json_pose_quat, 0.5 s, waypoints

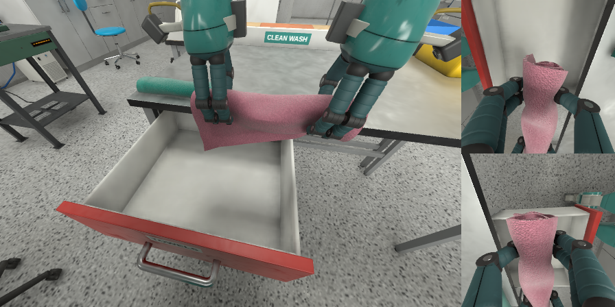R 412 -77 886, 0 10 -100, -100 0 0, 20, tips 0 -24 146, 12 14 147, -12 14 147. L 412 77 886, 0 -10 -99, 100 0 0, 21, tips 0 23 146, 12 -15 146, -12 -15 147. Base. Head 12 48. Camera 185 16 1038, 66 14 -74, 21 -98 0
{"right": {"position": [0.412, -0.077, 0.886], "rotation": [0.036, -0.707, 0.705, 0.033], "gripper": 0.020, "thumb": [0.000, -0.024, 0.146], "index": [0.012, 0.014, 0.147], "middle": [-0.012, 0.014, 0.147]}, "left": {"position": [0.412, 0.077, 0.886], "rotation": [0.037, 0.705, 0.708, -0.037], "gripper": 0.021, "thumb": [0.000, 0.023, 0.146], "index": [0.012, -0.015, 0.146], "middle": [-0.012, -0.015, 0.147]}, "base": [0.000, 0.000, 0.000], "head": [0.211, 0.836]}

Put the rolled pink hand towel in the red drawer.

{"right": {"gripper": 0.019, "thumb": [0.000, -0.023, 0.146], "middle": [-0.012, 0.013, 0.147]}, "left": {"position": [0.413, 0.077, 0.886], "gripper": 0.019, "thumb": [0.000, 0.021, 0.145], "index": [0.012, -0.014, 0.146], "middle": [-0.012, -0.013, 0.146]}, "base": [0.005, 0.079, 0.000], "head": [0.209, 0.834]}
